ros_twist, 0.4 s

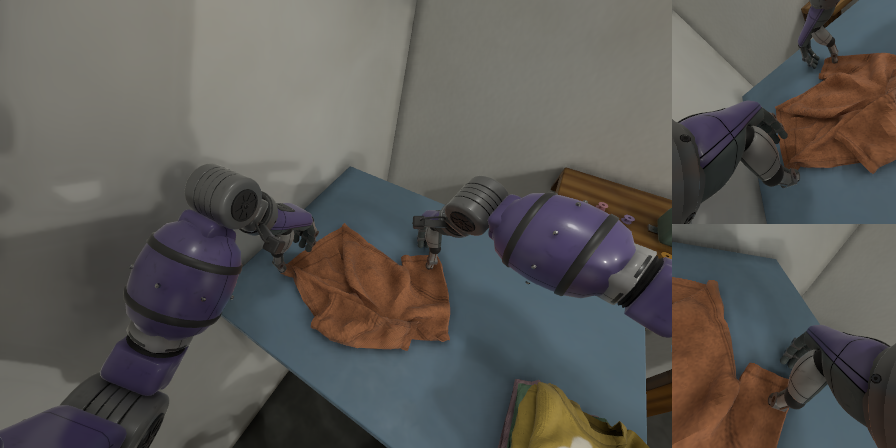R 565 -132 20, -18 -1 -98, 98 10 -18, 50, tips 15 14 125, 21 78 125, 4 80 125, -12 80 122. L 470 134 88, -9 5 -99, -87 48 11, 52, tips 15 -13 124, 21 -81 125, 4 -81 125, -13 -81 122. Base. Head 8 48. Camera 151 11 544, 66 9 -74, 14 -99 0

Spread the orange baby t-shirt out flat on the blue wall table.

right_twist: {linear: {x: -0.011, y: -0.002, z: 0.000}, angular: {x: -0.01, y: -0.02, z: 0.00}}
right_gripper: {position: 0.036}
right_thumb: {thumb_x: 0.000, thumb_y: 0.010, thumb_z: 0.000}
right_index: {index_x: -0.001, index_y: -0.013, index_z: 0.000}
right_middle: {middle_x: 0.000, middle_y: -0.018, middle_z: 0.000}
right_ring: {ring_x: 0.000, ring_y: -0.018, ring_z: 0.000}
left_twist: {linear: {x: 0.000, y: 0.000, z: 0.000}, angular: {x: 0.00, y: 0.00, z: 0.00}}
left_gripper: {position: 0.052}
left_thumb: {thumb_x: 0.000, thumb_y: 0.000, thumb_z: 0.000}
left_index: {index_x: 0.000, index_y: 0.000, index_z: 0.000}
left_middle: {middle_x: 0.000, middle_y: 0.000, middle_z: 0.000}
left_ring: {ring_x: 0.000, ring_y: 0.000, ring_z: 0.000}
cmd_vel: {linear: {x: 0.000, y: 0.000}, angular: {z: 0.000}}
head: {pan: 0.00, tilt: 0.00}
